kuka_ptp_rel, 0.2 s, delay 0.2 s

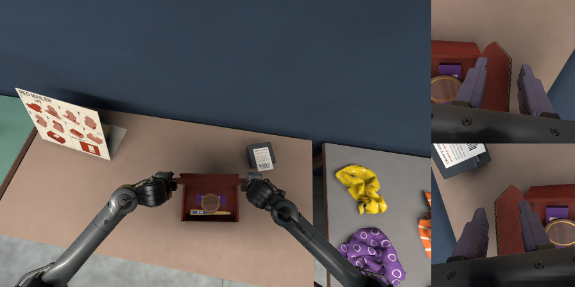R joints -7 28 -39 116 -7 -78 -36, 359 -136 206, 35 -2 -94, -94 1 -35, 40. L joints -6 33 -29 116 -42 -72 -9, 361 185 206, 35 1 -94, 94 -1 35, 40. Torso joints 668. Base. Head 0 69. Camera 216 0 995, 36 0 -93, 0 -100 0

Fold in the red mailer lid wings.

R: PTP_REL {A1 -0.05, A2 -0.06, A3 0.17, A4 -0.07, A5 -0.09, A6 0.07, A7 -0.08}
